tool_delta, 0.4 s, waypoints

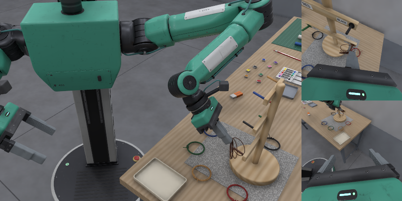R -255 500 477, 79 62 -3, 13 -21 -97, 110. L 223 595 583, 63 70 -34, -42 -6 -90, 0. Camera 1611, 0 61 79, 100 0 0

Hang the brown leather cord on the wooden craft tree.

R499501500500500500500 L515509524499500501500
